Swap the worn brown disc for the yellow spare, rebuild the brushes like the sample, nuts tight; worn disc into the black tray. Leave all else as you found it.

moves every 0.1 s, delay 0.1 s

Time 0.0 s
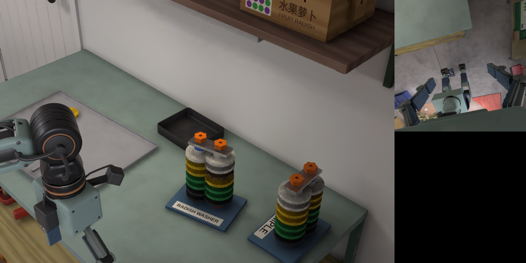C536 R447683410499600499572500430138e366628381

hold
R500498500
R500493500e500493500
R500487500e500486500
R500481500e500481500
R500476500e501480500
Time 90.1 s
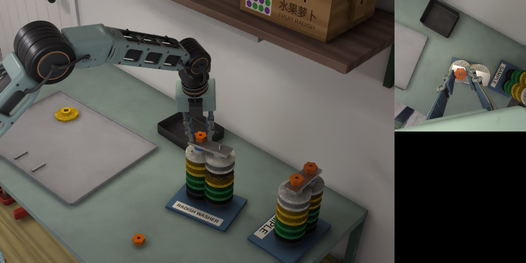C536 R500714547506596526600493504033e429619480

R501501500500462494500
R501501500500461494500
R501501500501462494500
R501501499502463494500
R501501499502468495500
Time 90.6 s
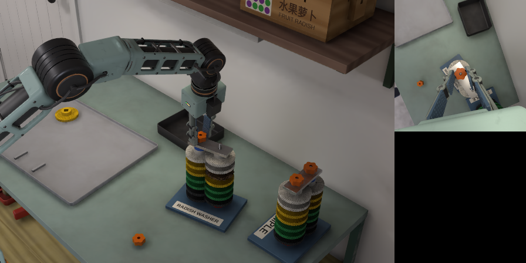C536 R500714547494596526573486567033e436627476

R501500499501477496507
R500500499501487497500
R500500500
hold
hold
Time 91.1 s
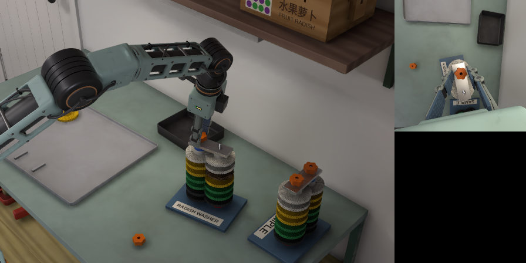C536 R500714546490596525544482588041e440631476

hold
R500500500500510501500
R500500501500521502500
R499500501499532504500
R500500501499540505500
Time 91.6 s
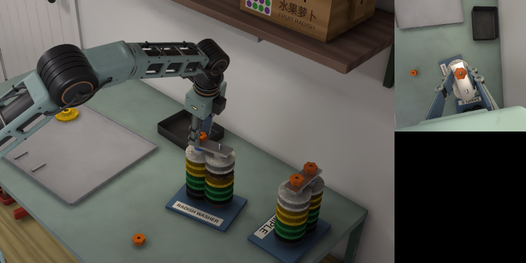C536 R500715546494596527562483577041e438628475

R500499501500544505500
R500499500500545505500e480482510
R500499500500545505500
R501500501501544505500
R501500500502543505500
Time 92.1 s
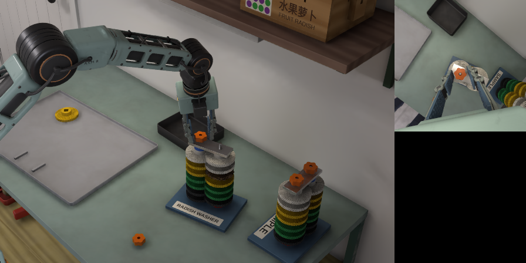C536 R500714547507596526599491507041e429619479

R500500500502545505500
R500499501502545504500
R500500501503545504500
R500500500504545504500
R500500500504545503500
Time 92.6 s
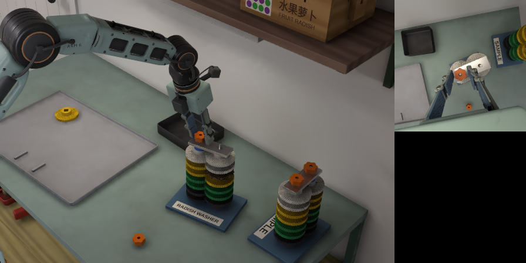C536 R500715547519596520572500431041e420615487

R500500500504544503500
R500499500504545503500
R500500500504545502500
R499500500505544502500
R499500501505544501500
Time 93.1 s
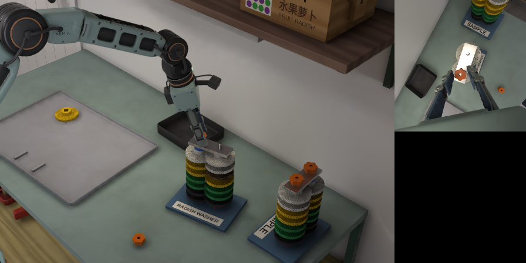C536 R500715547526596508497509400041e412616499

R499500500505545500500
R499501501505545500500
R499500500505543500500
R500500500505535499500
R500500501503526499490
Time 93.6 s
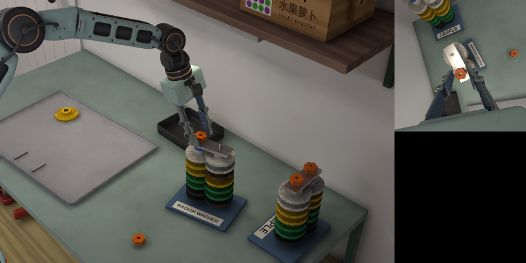C536 R500715547527596495426517435041e407622510

R499500501502515500500
hold
hold
R501500501500498499500
R501500501499491499500
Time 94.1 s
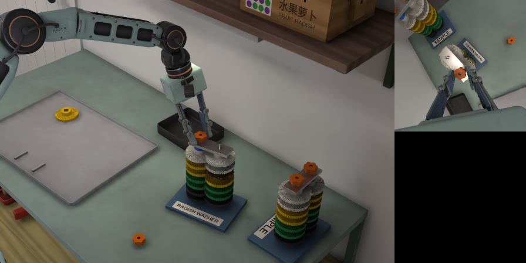C536 R499715547526596492415518450033e407625513

R501500500498482500500
R502500500497472500500
R502500500496466501500
R502500500495462501500
R502500500495461500500
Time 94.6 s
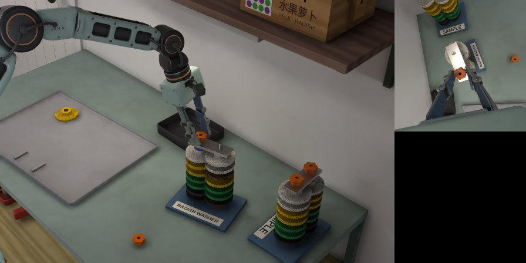C536 R499715547527596499445515418033e407620508

R502500500495461499500
R502499500495462499500
R502499500495462498500
R502499500495462498500
R502499500496461497500
